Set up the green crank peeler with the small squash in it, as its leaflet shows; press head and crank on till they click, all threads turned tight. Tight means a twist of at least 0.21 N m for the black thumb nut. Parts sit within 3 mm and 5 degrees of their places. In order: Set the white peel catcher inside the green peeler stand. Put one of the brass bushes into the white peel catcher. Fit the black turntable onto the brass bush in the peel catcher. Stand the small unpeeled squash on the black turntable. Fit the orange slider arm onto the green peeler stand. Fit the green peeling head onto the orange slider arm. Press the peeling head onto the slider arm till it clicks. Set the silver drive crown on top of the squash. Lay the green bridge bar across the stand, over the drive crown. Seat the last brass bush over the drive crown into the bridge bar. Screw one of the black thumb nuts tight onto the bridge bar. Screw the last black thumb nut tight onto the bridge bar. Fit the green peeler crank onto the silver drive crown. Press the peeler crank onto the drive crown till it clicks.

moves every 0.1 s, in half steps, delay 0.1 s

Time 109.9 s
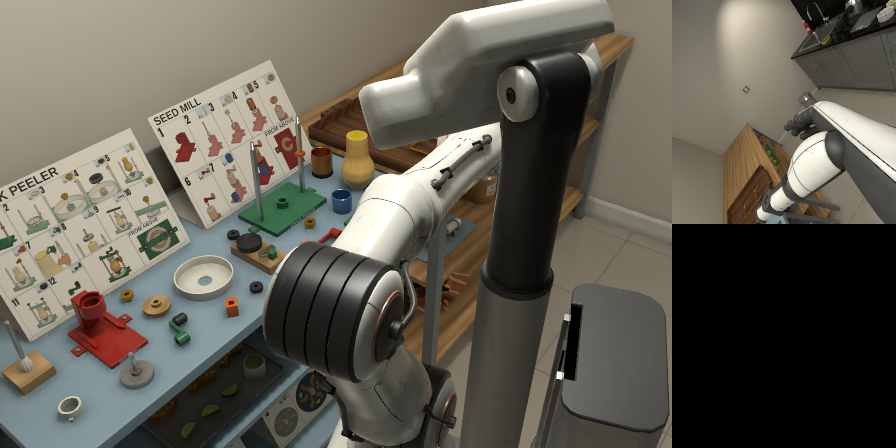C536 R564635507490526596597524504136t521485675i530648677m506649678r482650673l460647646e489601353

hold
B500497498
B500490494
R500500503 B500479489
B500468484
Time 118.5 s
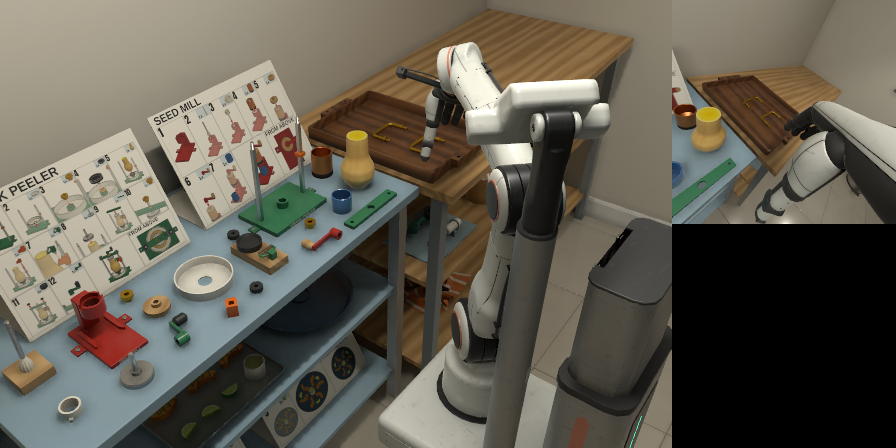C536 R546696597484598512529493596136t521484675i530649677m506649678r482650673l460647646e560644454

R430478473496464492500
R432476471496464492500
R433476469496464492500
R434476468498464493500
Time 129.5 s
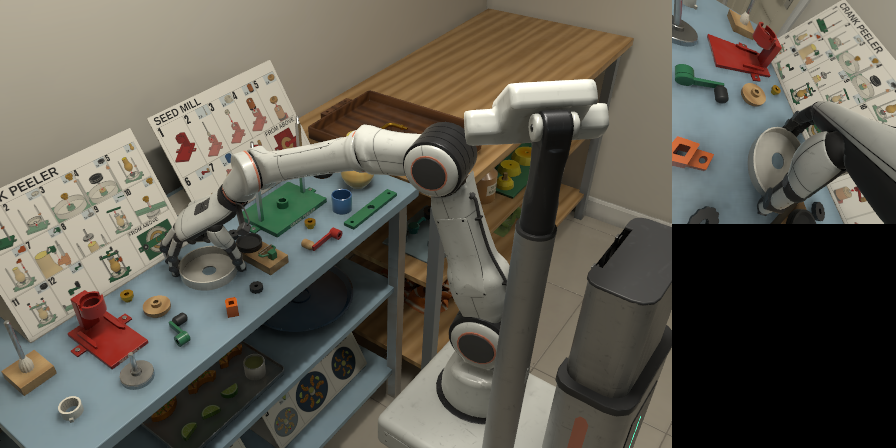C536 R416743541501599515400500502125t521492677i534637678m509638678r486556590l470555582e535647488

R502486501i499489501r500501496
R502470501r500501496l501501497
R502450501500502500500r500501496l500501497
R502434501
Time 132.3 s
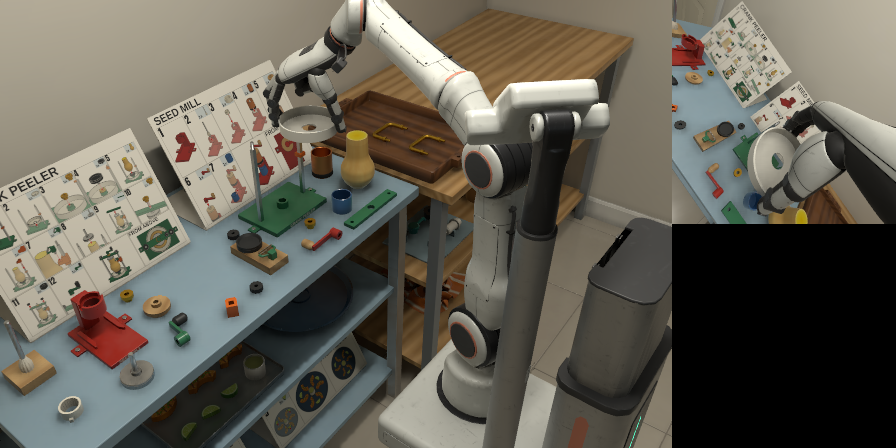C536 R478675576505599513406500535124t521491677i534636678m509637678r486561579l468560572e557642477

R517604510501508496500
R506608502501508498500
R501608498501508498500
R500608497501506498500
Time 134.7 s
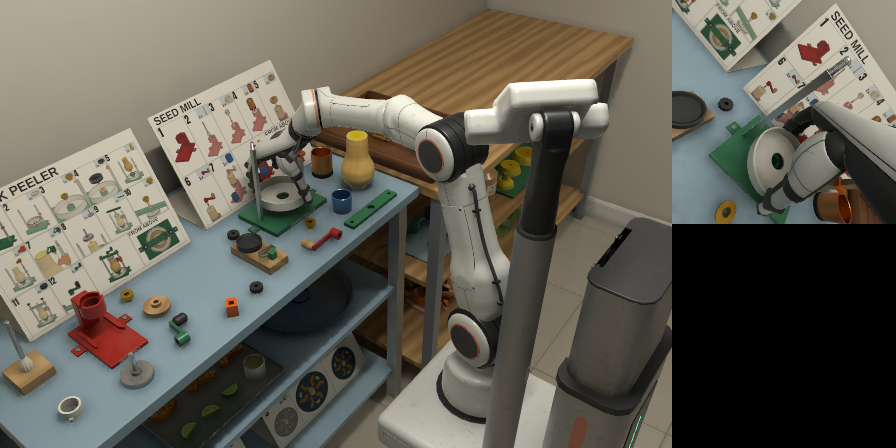C536 R455733600508599512412502547124t522491677i534636678m509637678r486561579l468560572e541648499

hold
hold
R500498497
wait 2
R503496500
R501496498
R501496496
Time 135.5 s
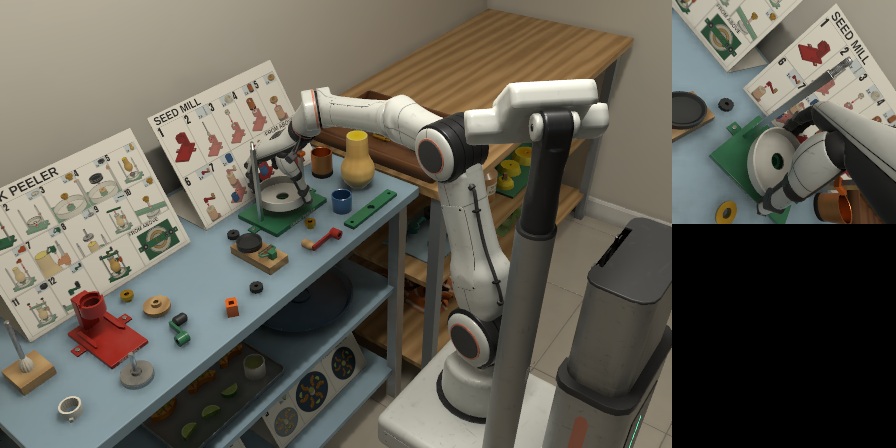C536 R455733600508599512412502547124t522491677i534636678m509637678r486561579l468560572e541648499

R499496494502500501500
hold
hold
hold
R501506498499500502500
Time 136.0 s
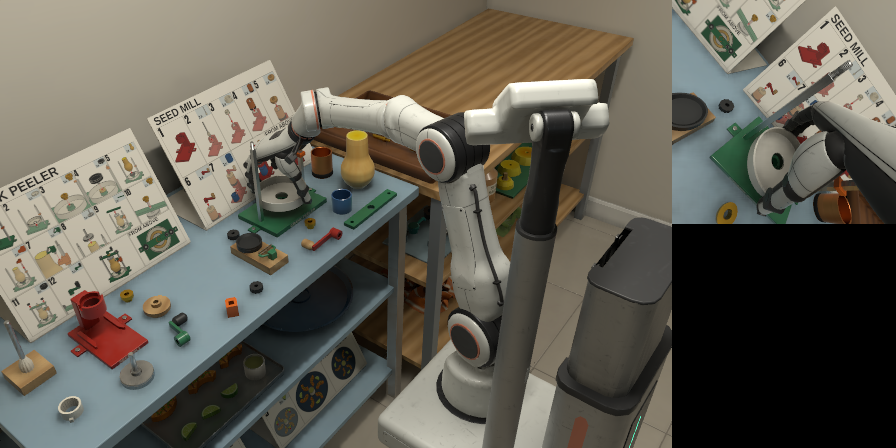C536 R455733599508599513412501547124t522491677i534636678m509637678r486561579l468560572e541647498

R501512498
R503516500
R503514500502500501500t500517503
R503516500
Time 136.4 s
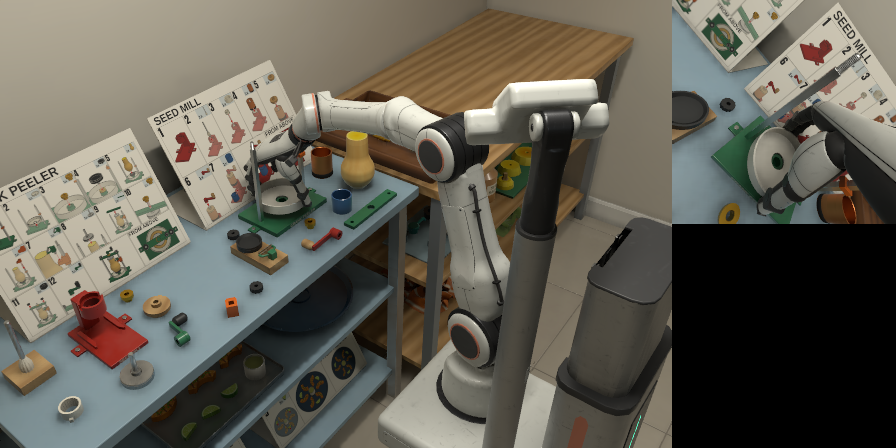C536 R455736599507599513412501547124t522491677i534636678m509637678r486561579l468560572e541648499

R501516498
R500512500
R501510498
hold
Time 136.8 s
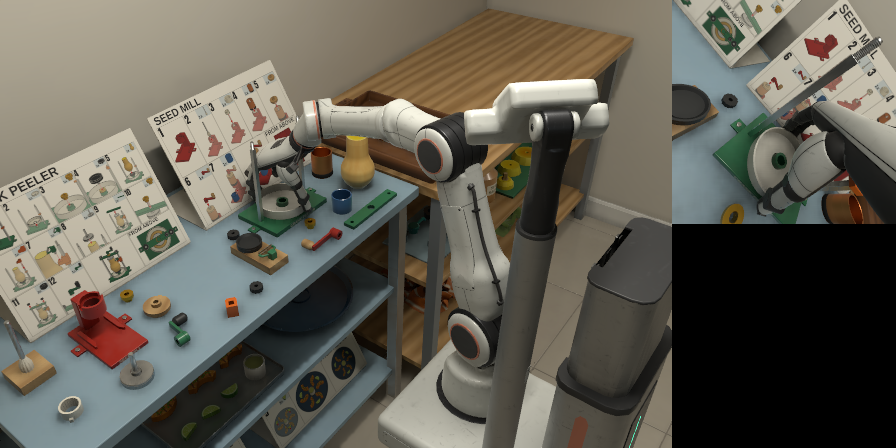C536 R455740600507599513412500547124t522491677i534636678m509637678r486561579l468560572e541648499

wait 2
Rt500509502i499495501m500495501
Rt501500500i500500501m500499500
Rt500499500i500501500m500501500
Rt500499500i500501500m500502500
Rt500499500i500502500m500502500
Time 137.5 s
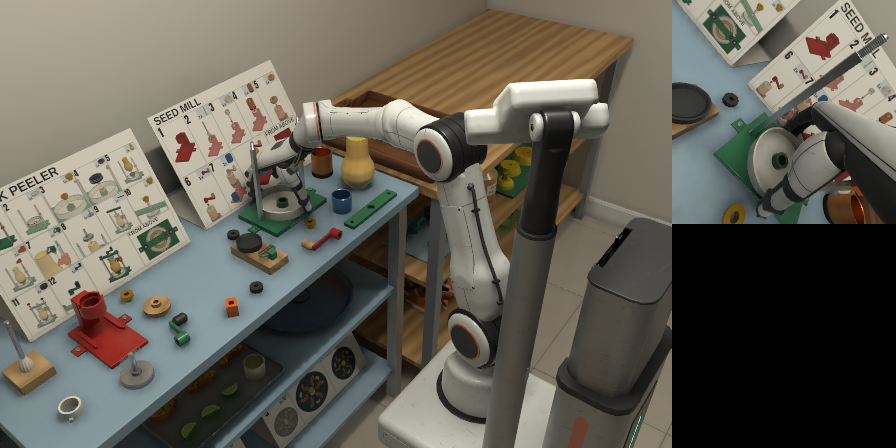C536 R455740599507599513412500547129t521488676i534637678m509638678r486561579l468560572e540648499

Rt500499500i500503500m500503500
Rt500497499i500508500m500507500r500500504l501498505
Rt500496499r500498505l501498504
Rt500498499r500497510l501497508
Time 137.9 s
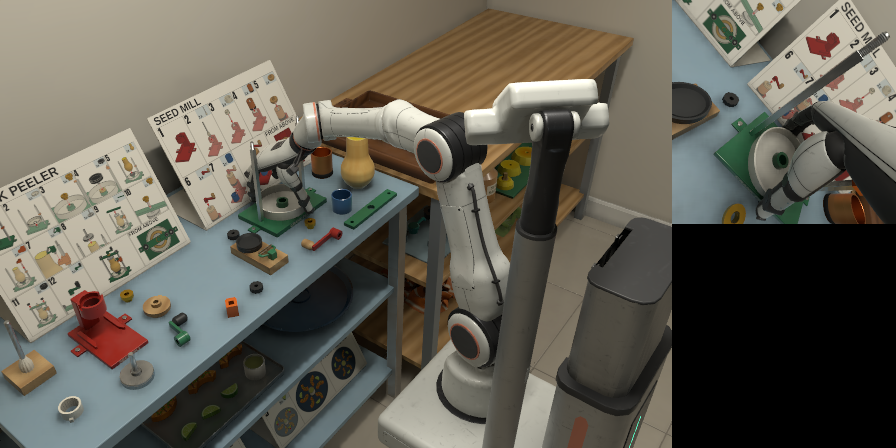C536 R455740599507599513412500547136t521485675i534646678m509645678r486560583l469558575e541648499

Rt500501500l500499505
R501492498t501500500i500502500m500503500r500500505l500500505
R501482498t500499500r500500503l501500502
R501464498r500500503l501500502
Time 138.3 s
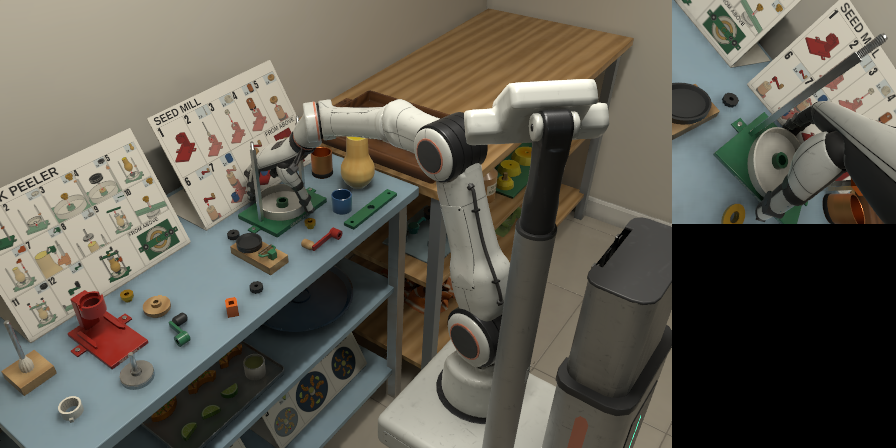C536 R455739599507599513412500547136t522485675i534648677m509648678r486558590l469557581e541648499

R501448498l501500502
R503444500r500499502l500500502
R503458500
R501476498l501499501
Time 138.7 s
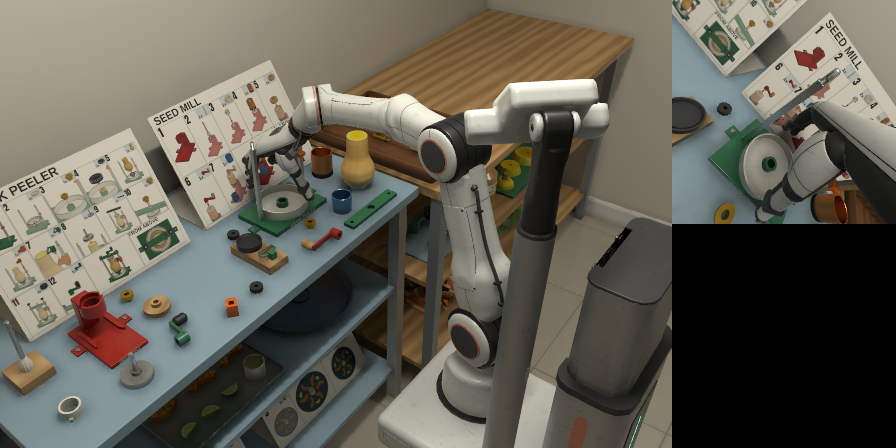C536 R455729599507599513412500547136t521484675i534647678m509649678r486557593l469556583e542647498

R501490498l501499501
R500498500501500498500
hold
R501498498500500500500
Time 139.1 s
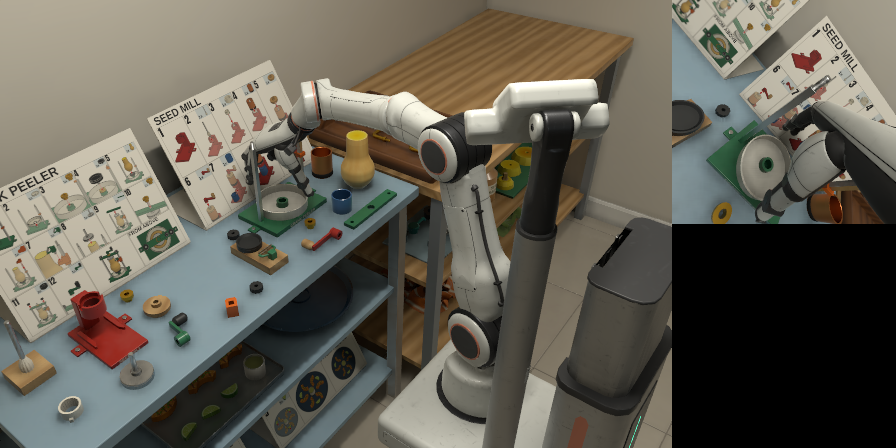C536 R455728599508599514412500547136t521484675i534647678m509649678r486557594l470556584e542647497

Ri499502499m500499500
Ri496502499m499479499
Ri492502499m498442482
Ri490504498m499422449
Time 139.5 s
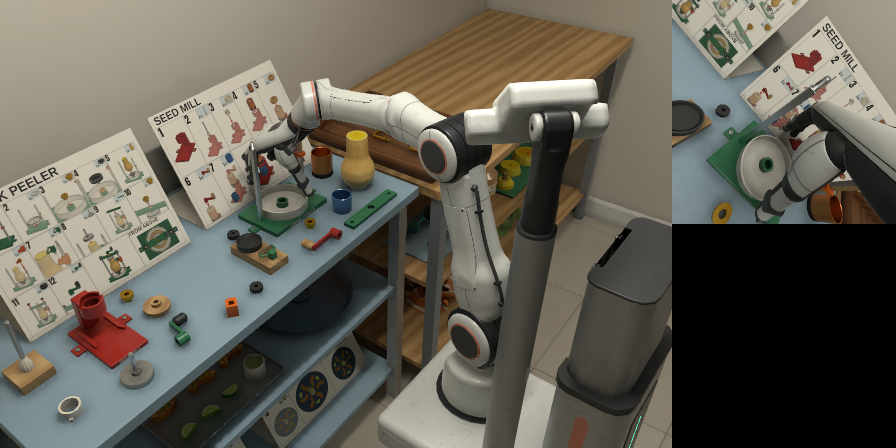C536 R455728599507599513412500547135t521484675i531645678m508636678r486557594l470556584e542647497

Ri492503498m501439433
Rm502473449
hold
Rm500499493
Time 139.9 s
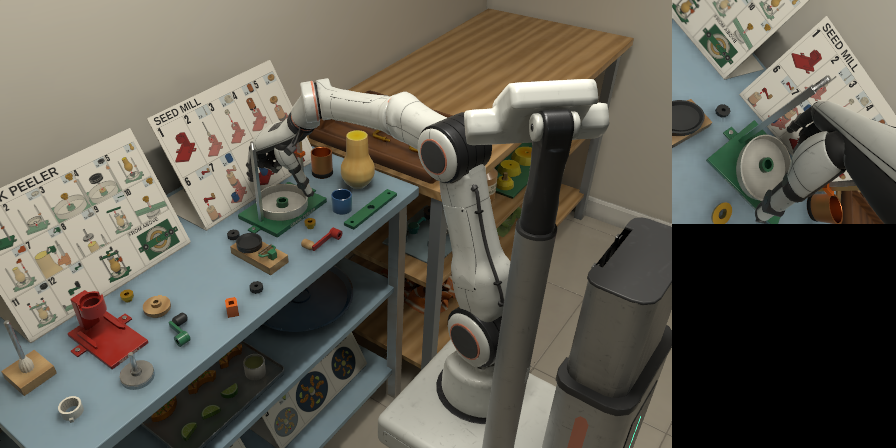C536 R455728599507599513412500547100t521484675i522648676m509562609r486557594l470556584e542647497

hold
Rt500501501i500493502
R506490495500504500500t500507501i500486502
R511480488499508502500t500512502i500482502
R521460476496516505500t500514501i500487500
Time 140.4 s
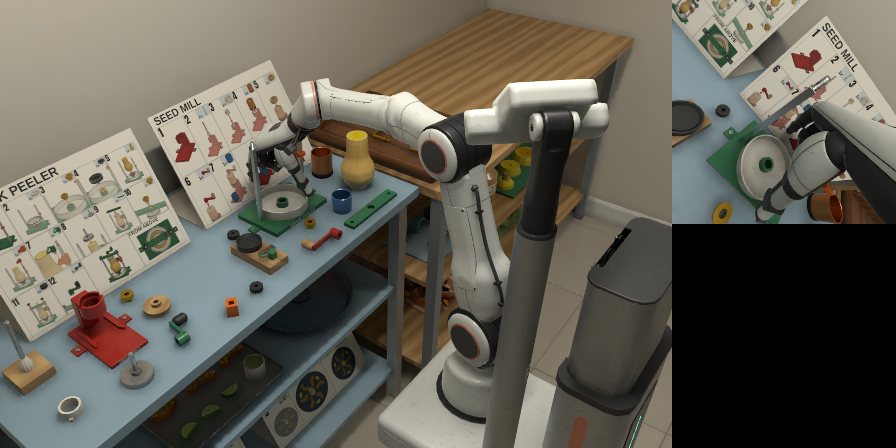C536 R455727599508599513412500548095t521486675i521641678m508562606r486557594l470555584e542647497

R531442463496524505500i500489500
R537428455495530506500i500489500
R541424453495532506500t500503498i500488500
R542420451495534506500t500509500i500489500
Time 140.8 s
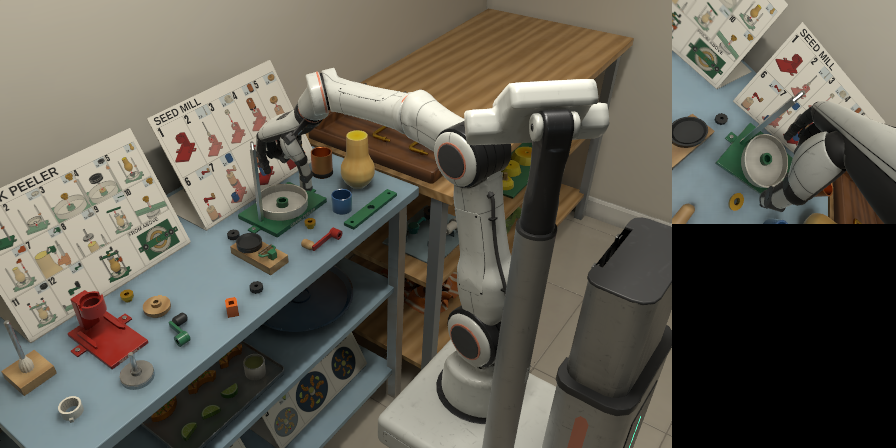C536 R461716592505599510422498562071t521500677i522623678m508562606r486557594l470555584e549644487

R543420450494536505500t500512500i500489500
R543418450494536505500t500512500i500488500
R543418450494534505500t500511500i500488500
R545418451494534505500t500511500i500494500
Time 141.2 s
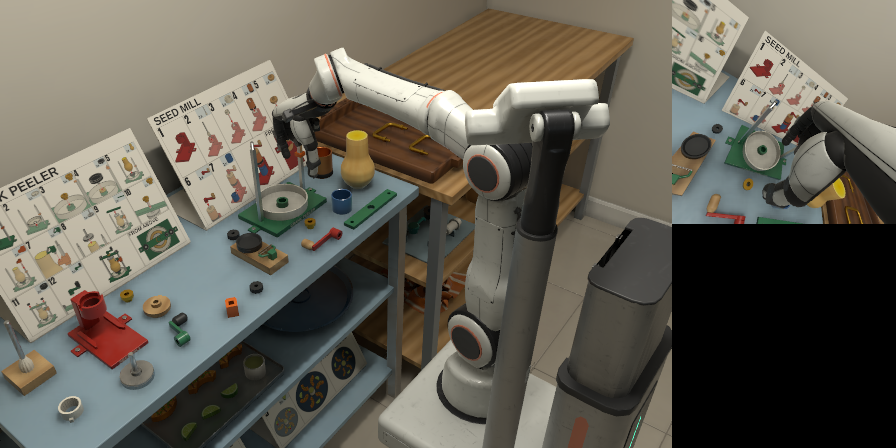C536 R470699581501600505441496581052t521512677i522609678m508562605r486557594l470555584e558642474

R543420450492536504500t500511500i500494500
R541428453492534504500t500511500
R538436456494534505500t500511500
R534456465495534506500t500501500i500497500
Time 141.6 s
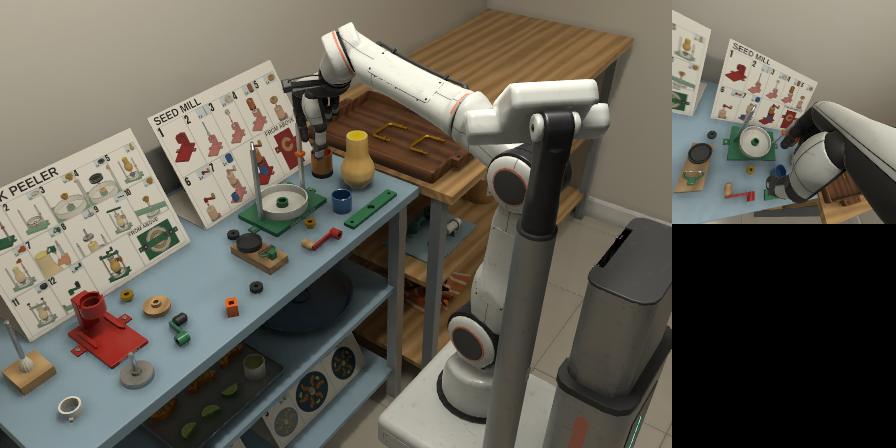C536 R479682570496600502465497594035t521525677i522601678m509562605r486557594l470555584e566643466

R529474472495536506500t500505499i500491498m500500498r500501498l500500498
R522500481495536506500t500503500i499499500m500501500r500501500l501500500
R516522489498534506500i500497499
R510542497498532506500t501510499i501493499m500500498r500500498l500500498
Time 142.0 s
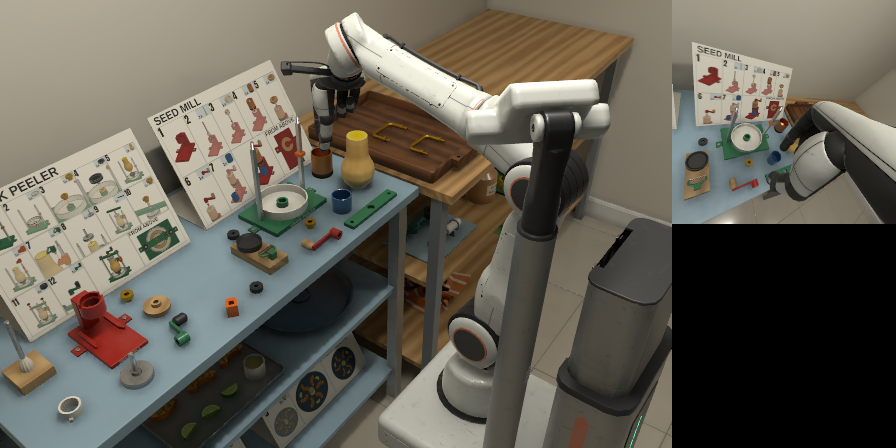C536 R484676564489599502491498600025t521532676i522595677m509562604r486557593l470556583e571643462

R505556504498532506500t500502500i500502500m500500501r500500501l500500501
R500568510501530506500l500500501
R498576513502528504500r500500502
R496578515501528506500
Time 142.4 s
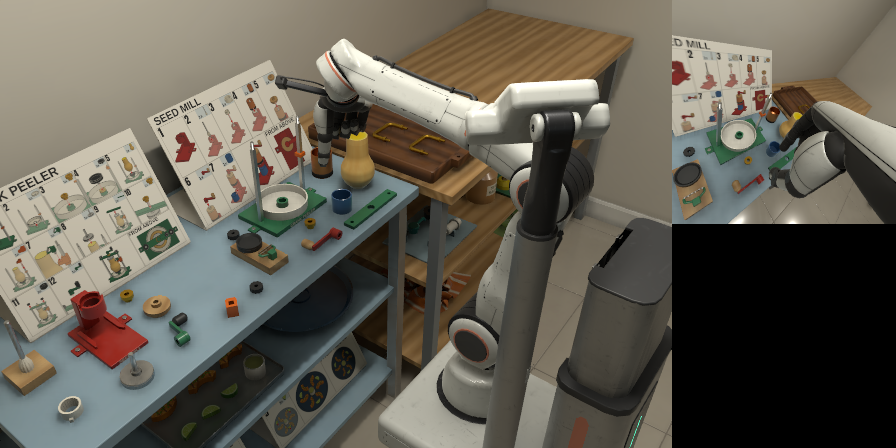C536 R485687565484599505516498599022t522536676i522596678m509562605r486557594l470555584e572644462

R496578515502528507500
R496580515502528507500
R496578515502528507500
R496580515502528507500
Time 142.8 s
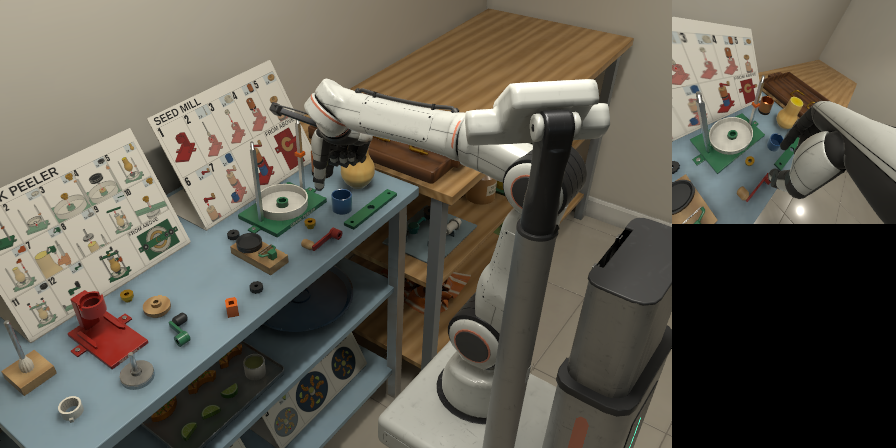C536 R484705568481598510537498593024t522535677i522598678m509562605r486557594l470556585e570643465

R496580515502528507500
R498580513502528507500
R498576513502528507500
R499560512504522505500
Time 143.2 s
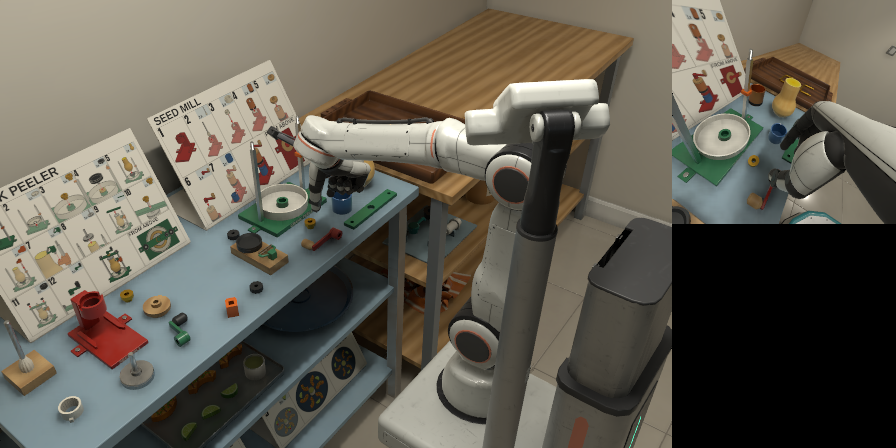C536 R483723572478596516556499583024t522535677i522598678m509562605r486557594l470556585e563642470

R500540507502514504500
R500516503500508503500
hold
R500498500
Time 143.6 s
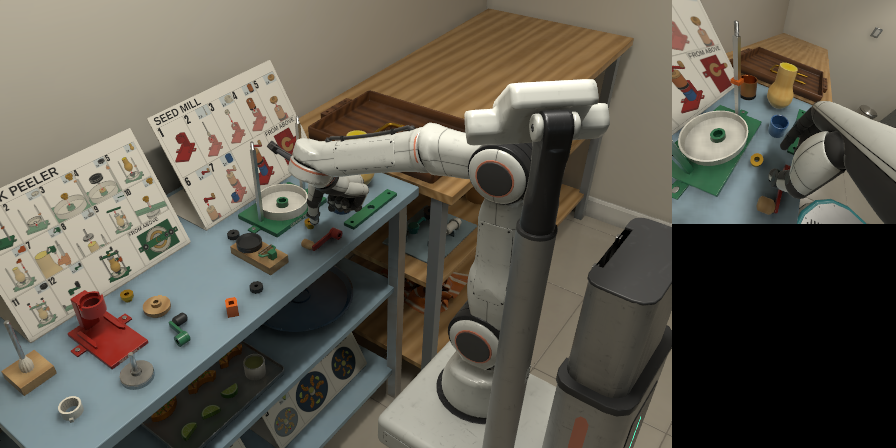C536 R483732574477595520566500576024t522535677i522598678m509562605r486557594l470556585e558642474

hold
hold
hold
R492504507
R484512515
